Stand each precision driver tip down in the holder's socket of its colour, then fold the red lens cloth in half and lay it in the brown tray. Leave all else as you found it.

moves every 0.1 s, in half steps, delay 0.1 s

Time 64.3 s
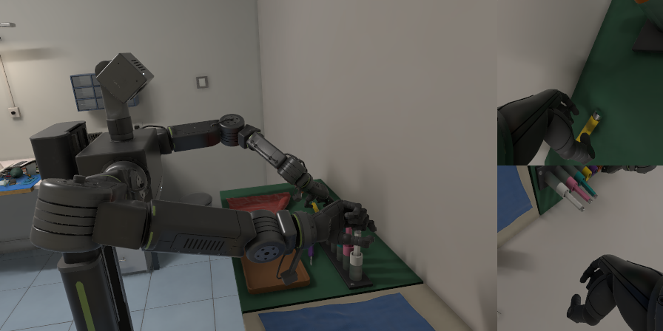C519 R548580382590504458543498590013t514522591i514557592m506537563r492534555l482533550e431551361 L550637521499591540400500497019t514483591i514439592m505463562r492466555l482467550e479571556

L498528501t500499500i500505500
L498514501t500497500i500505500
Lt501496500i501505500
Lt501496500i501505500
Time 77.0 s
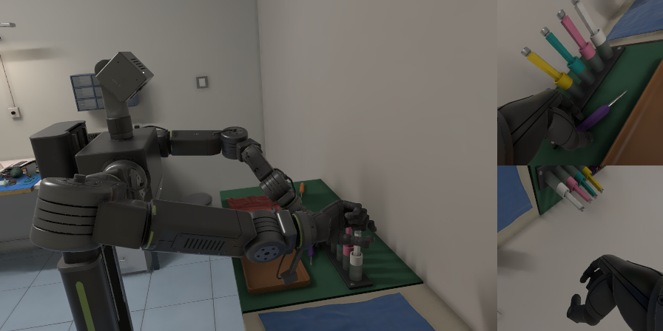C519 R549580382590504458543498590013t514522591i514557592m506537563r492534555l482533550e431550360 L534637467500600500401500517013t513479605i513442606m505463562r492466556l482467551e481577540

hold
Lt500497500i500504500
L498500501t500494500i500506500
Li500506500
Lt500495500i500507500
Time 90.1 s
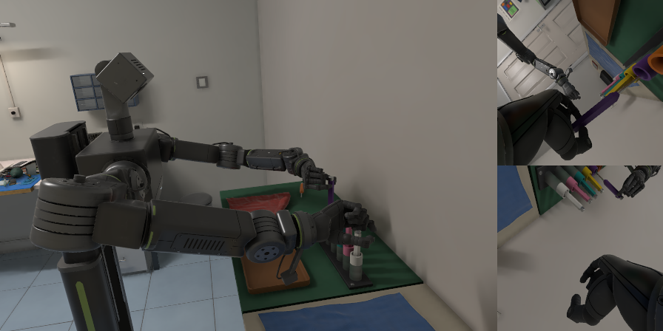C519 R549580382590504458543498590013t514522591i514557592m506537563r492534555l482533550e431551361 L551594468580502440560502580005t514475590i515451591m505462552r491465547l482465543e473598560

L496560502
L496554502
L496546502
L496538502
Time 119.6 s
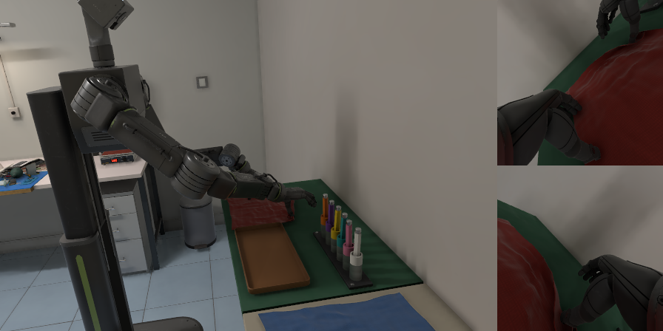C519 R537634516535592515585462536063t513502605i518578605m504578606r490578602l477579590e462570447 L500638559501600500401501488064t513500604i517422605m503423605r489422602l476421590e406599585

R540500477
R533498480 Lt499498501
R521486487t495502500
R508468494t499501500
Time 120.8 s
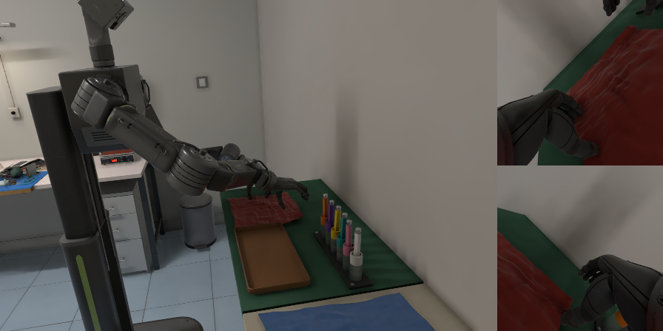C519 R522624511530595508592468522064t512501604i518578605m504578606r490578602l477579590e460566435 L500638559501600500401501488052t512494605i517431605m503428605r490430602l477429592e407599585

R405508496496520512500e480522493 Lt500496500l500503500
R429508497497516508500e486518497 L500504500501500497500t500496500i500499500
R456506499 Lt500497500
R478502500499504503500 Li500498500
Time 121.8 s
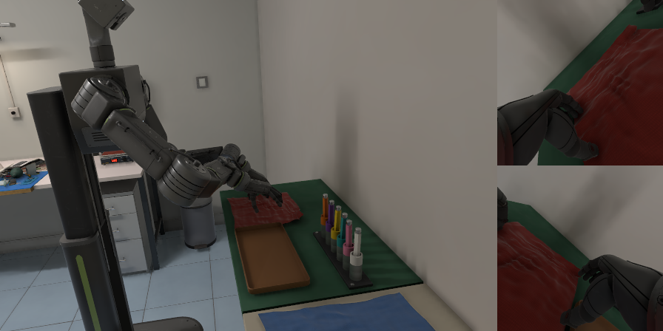C519 R506625510525597503596475512064t513501604i518578605m504578606r490578602l477579590e457569434 L500638559501600500401501488053t512496604i517430605m503430605r490434602l476432592e407599585

R507520506497496519500
R510534509495494530500
R514544512495494535500
R511546511495494530500
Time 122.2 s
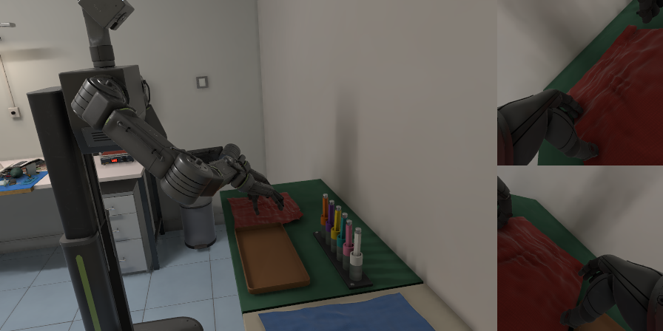C519 R507630511511599501598489515064t513501604i518578605m504578606r490578602l477579590e459568436 L500638559501600500401501488053t512496604i517429605m503430605r490434602l476432592e407599585

R508544508498496520500
R502538504
R499530503
R498520501501500502500
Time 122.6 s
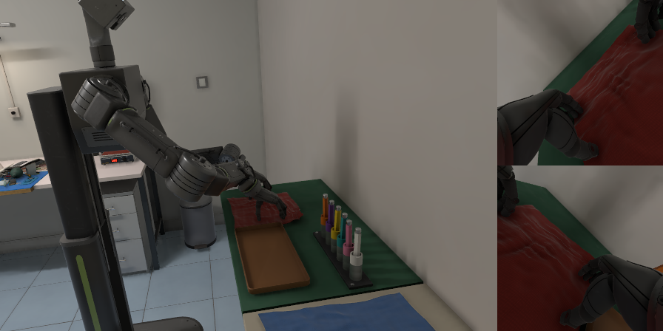C519 R508637512502600500599498517064t513501604i518578605m504578606r490578602l477579590e459570440 L500638559501600500401501488053t512496604i517429605m503430605r490434602l476432592e407599585

hold
hold
hold
R504504500t500503500i500498500m500497500r500497500l500497501 L503504501499496498500t500496500i500501500l500501500e505498502
R509504501t500505500i500495500m500495500r500495500l500495501 L507504501499492498500t501488500i500504500m500503500e512496504
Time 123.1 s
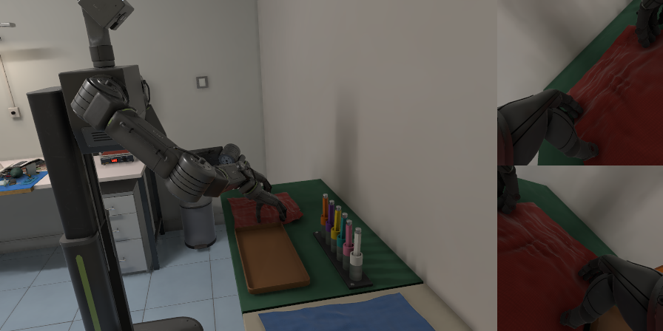C519 R508638512502600501599498516064t512501604i518578605m504577605r490578602l477579590e459570440 L500638559501600500401501488053t512496604i517429605m503430605r490434602l476432592e407599585

R514504503t500506500l500495501 L512504504499492498500t502479498i500509499m500506499e518494508
R516504502i500495500m500495500r500495500l500496500 L517504504t503472496i500512499m500507499r500501500e519492509
R519504503t500507500i500495500m500495500r500495500l499499499 L519506505t503473495i500511498m500508499r500503500l500503500e518492508
R519504503t500502500i500495500m500495500r500495500l499500499 L519506505501498497500t502476494i500511498m500509499r500507500l500507500e517494504
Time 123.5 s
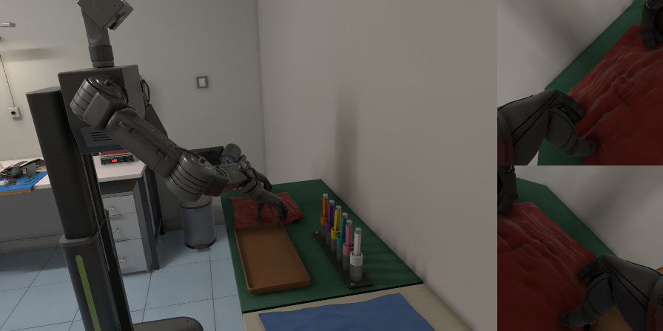C519 R509638512502600501599498516058t512501604i518571605m504571605r490572602l478569593e460569441 L502638559501600500401501484031t513481603i517439605m503436604r490435602l476433592e410598587

R519504503i500495500m500495500r500495500l499502498 L517504504t501485496i500510498m500509499r500509500l500509500
R516504502i500495500m500496500r500495500 L515502505t500491498i500508499m500507500r500509500l501508500
R516504502i500496500m500496500r500495500 L514500503t500494499i500506499m500506500r500508500l501507500
R518504501499500498500i500496500m500496500r500495500l500498499 L517500504t500494498i500506499m500505500r500506500l500506500
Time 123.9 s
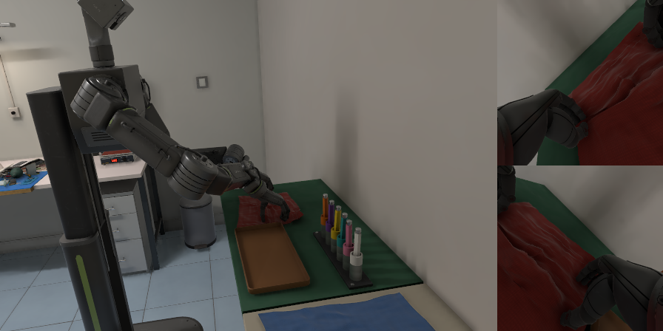C519 R512638513501600501599499516050t512500604i517562605m504564605r490566602l477570592e461569443 L505638560502600500401502484003t514464600i518450603m503447603r490444602l477443592e412597587

R519504503i500496501m500496501r500495500l500495500e508494510 L517502504t501492498i500506499m500505500r500505500l500505500
R520504502i500497501m500496501r500495500l500494500 L519502503t501491497i500506499m500504500r500504500l500504500
R520504502i500497501m500496501r500495500l500494500 L517502504t501490496i499507498m501504499r500504500l500504500
R516506502i500496500m500496500r500495500l500494500 L517504504t501489496i499508498m501505499r500504500l500504500e516492508
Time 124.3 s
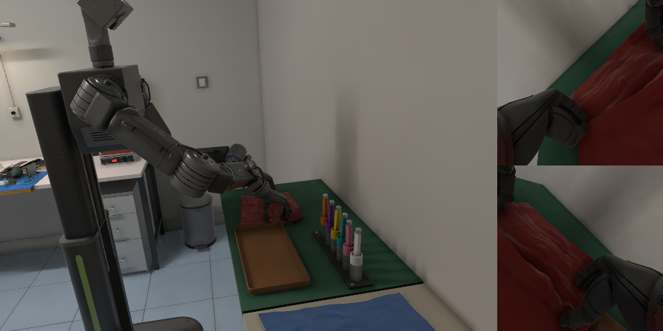C519 R515638513502600500599498516043t512500604i517553605m504557605r490560602l477565591e462568444 L507638560502600500401502483000t514464601i518452604m503451604r490451603l477449592e414596586

R512506502i500497500m500496500r500495500l500494500 L512504504t501488495i499508497
R509506501501500497500i501497501m500496501r500495500l500495500 Li500509497m500505499r500502500l500502500
Rm500497501r500495500l500495500 Lt501486495r500502500l500502500
Rt500503501i500497501m500496501r500495500l500495500 Lm500505498
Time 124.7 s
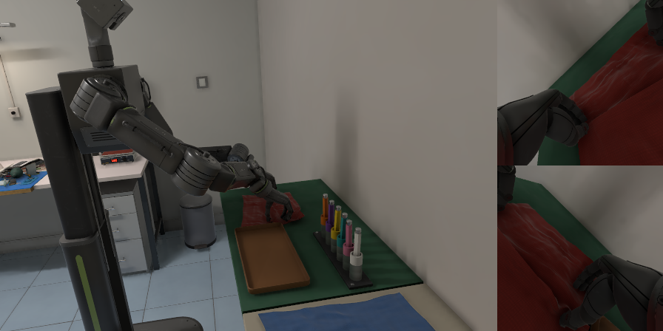C519 R516638514502600501599498517037t513499604i517547605m504552605r490554602l477558592e462568445 L509638560502600500401503484000t514465601i517452604m504453604r490454603l477453592e416596587

Ri500496500m500496500r500495500l500495500 Lt501486494i499510496m500505498r500502500
R500506500499500498500i500496500m500495500r500495500l500495500 Lt501485494i499511496m500506498l500502500
Rt500501500i500495499m500495500r500495500l500495500 Lr500502499
Rt500501500m499500500r500495500l500495500
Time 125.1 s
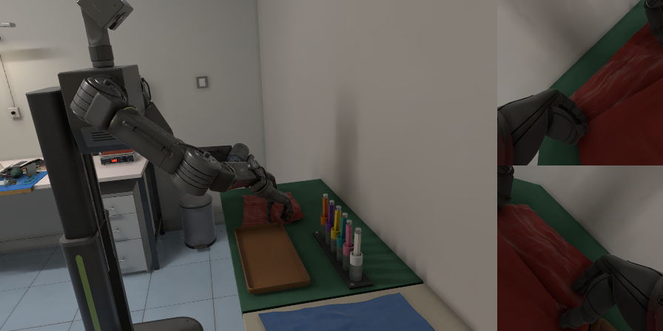C519 R517638514503600501599497517035t513498604i518543605m504548605r490548602l477552592e462568445 L509638560502600500401502484000t514464602i517452605m503453605r489456603l476455592e416596587

Ri500496499r500495500l500495500 Lt501484493i500511496m500506498
Rt500506501i500499500m500498499r500494500l500493500 Lr500501500
Rt501515501i499496498m501495498r500495500l501493500 Li500512495m501507497l501501500
Rt501525500i499491496m501492498l501494500 Lr500501500
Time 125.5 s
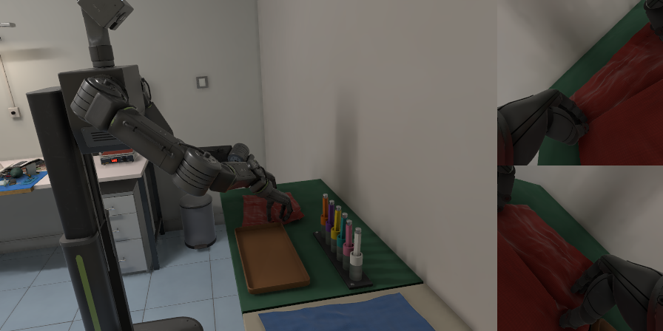C519 R517638514503600501599497517032t512499604i517539605m503548605r490541603l476545592e462568445 L509638560503600500401503484000t514465602i517453605m503454605r489457602l476456592e416596587

Rt502527499i499491496m500493498 Lr500501500
Rr500499500
Rt502530495i499494497m500492499
Rt502529494m501491499 Lt501483493
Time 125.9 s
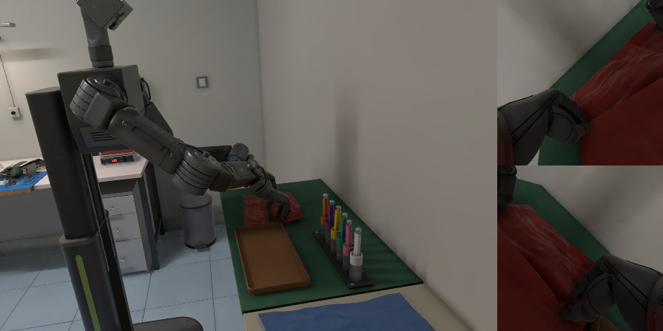C519 R516638514502600501599498517013t512509605i516530600m503540603r490539603l477540592e462568445 L509638560503600500401503484000t515465602i518453605m504453605r489458602l477456592e416595587

Rt502527493
Rt502522494
Rt502522494 Lt501483492r500501500
hold
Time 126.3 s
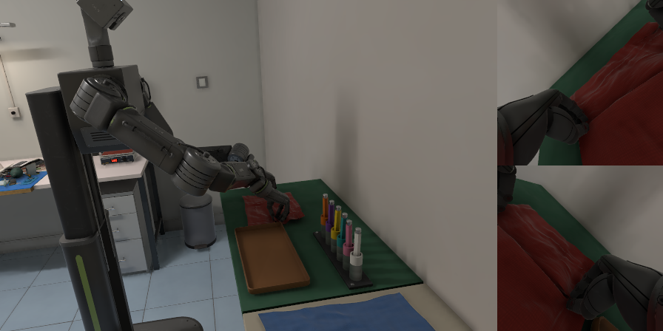C519 R516638514502600501599498517000t513519604i516530600m504533603r490539603l477540592e462568445 L509638560503600500401503484000t515464602i518452605m504453605r489459602l477457592e416596587

Rt502522493 Ll500501500
hold
Rt502521494i500497498 L501506502t501484493i499512495
R502496499500500496500t502519495i500498499m500499499 L501496502500500496500t500486494i499511496
R501482497501500493500t501517496i500499500 L501482502501500493500t500488495i499510496m500506497
R501464497502500488500t501515496m500500499 L500466500502500490500
R497450499501500487500i500498499 L496450500502500488500t500489496i499510497m500505498
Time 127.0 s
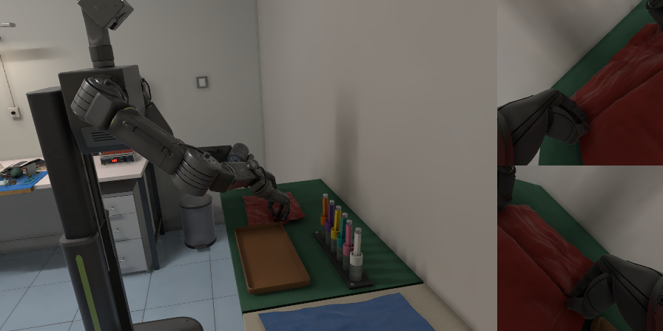C519 R517637514504600501599496517000t513521604i516532601m504534603r490539603l477540592e462568443 L509637561505600501401505484000t515464602i518452605m504454605r489459602l477457592e415596588

R493446499501500487500t501512497m500499500 L493446499502500488500t500490496
R493452499502500488500t501511497m500499500 L491454499502500488500i499509497
R496470500m500499500 L496470500i499510496m500505498r500501500
R500484500
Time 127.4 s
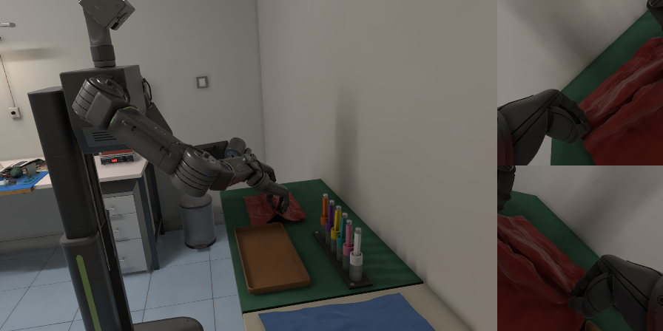C519 R517629513511599502598489517000t513522604i516533602m503534603r490539603l477540592e462566440 L509629561511599502402511484000t515465603i518452606m504454605r489459602l477457592e413596589

hold
hold
Li498509497
Rt501510498
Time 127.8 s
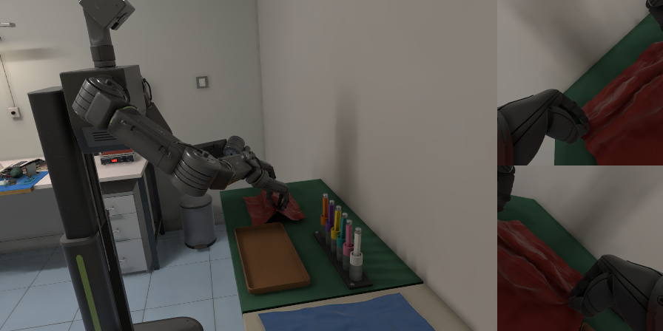C519 R517628513512599502598488517000t513522604i516533602m503535604r490539603l477540592e462566440 L509628561512599502402512484000t515465603i518452606m504454605r489460602l477457592e413596589

hold
Lt500489496l500501500
Ri500497498
L499500498
Rt501509497 Lm500505498
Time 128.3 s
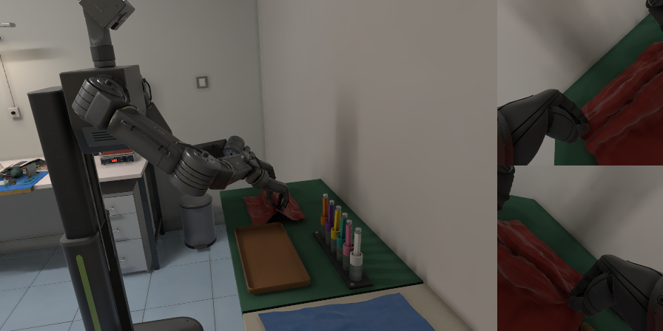C519 R517628513512599502598488517000t513522604i517533602m503535604r490539603l477540592e462566440 L509628561512599502402512484000t514465603i517452606m504455605r489460602l477458592e413596589

L497500499
Li500510496
Ri499499500 Lr500501500
hold
R498494501499500498500 L498492501501500497500
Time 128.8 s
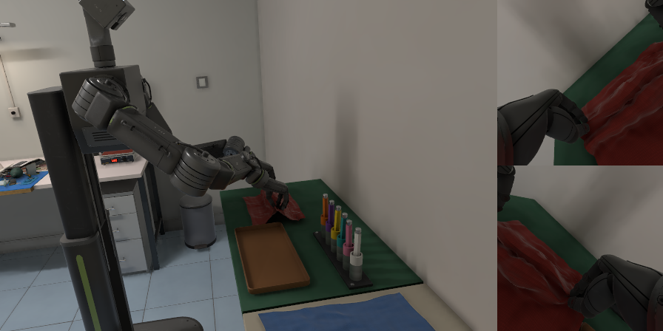C519 R517628513512599502598488517000t513522603i517533602m503535604r490539603l477540592e462566440 L509628560512599502402512484000t514465603i517452606m504455606r489460602l477458592e413596589

R497482499500502496500 L498480501502500495500
R496462500502502488500e504488490 L497462499502500488500
R494440500504502483500 L496440500502502484500
R494424500503502477500i501496498 L496424500502502480500
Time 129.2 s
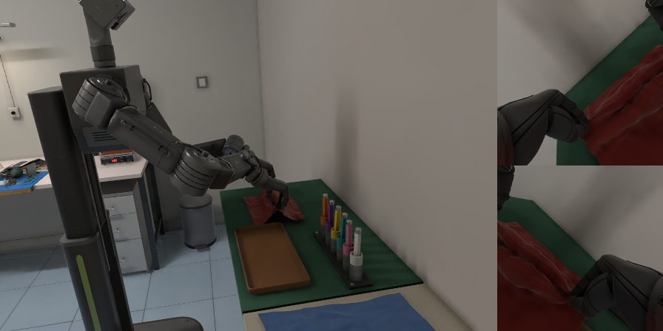C519 R517624513515599503598485516000t513523603i515534602m503535604r490539603l477540592e462565438 L509624560515599503403516484000t514465603i517452606m504455606r489461602l477458592e412596590

R493414499503502475500 L496414500503502475500
R493410499503502475500 L496410500505502474500e496494517
R493410499505502474500 L496410500505502474500
R496420500503502477500 L496420502503502477500
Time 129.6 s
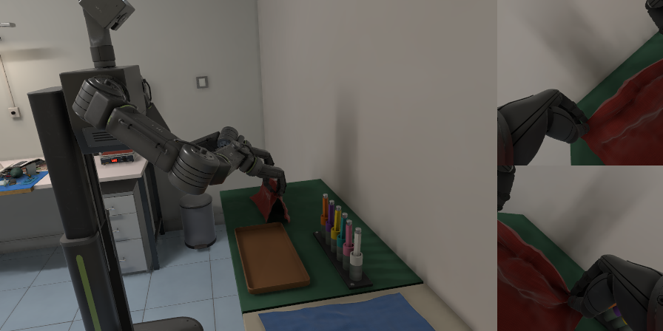C519 R517610513528596504595471514000t513523603i517534602m503535604r490539603l477540592e462562435 L509610560528596504405529486000t514465603i517453606m504455606r489461602l477458592e411596592

R496436500503502481500 L496438500503502481500
R496456500501500487500e504488494 L496458502501500487500
R496476500501500493500e505490496 L498476501501500493500
hold
